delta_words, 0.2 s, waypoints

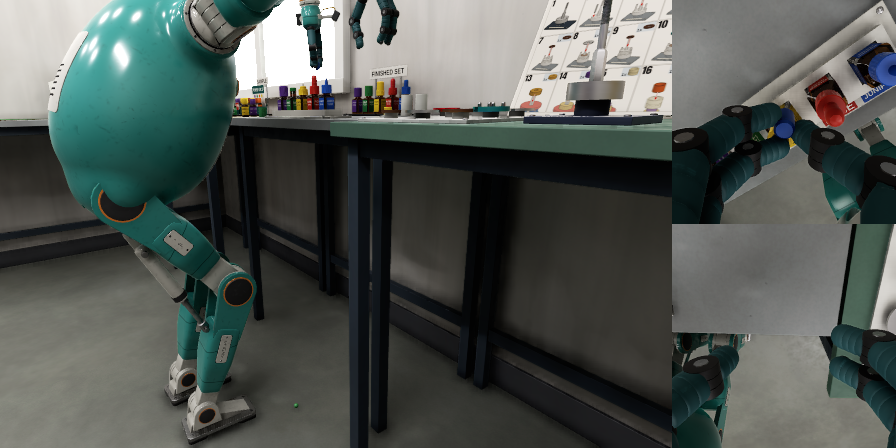R 84 -154 996, 0 100 0, 65 0 -76, 60, tips 0 -39 145, 12 38 147, -12 38 146. L -58 -137 1272, 8 99 10, -7 10 -99, 3, tips 0 13 145, 12 -10 146, -12 -3 145. Base. Camera 883, 0 28 96, 100 2 0

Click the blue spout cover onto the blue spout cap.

R right 0 close 1t500500500i500500500m500500500 L right 11 near 43 tipaway 0 close 3t500495498i500506498m500500501 B500500500
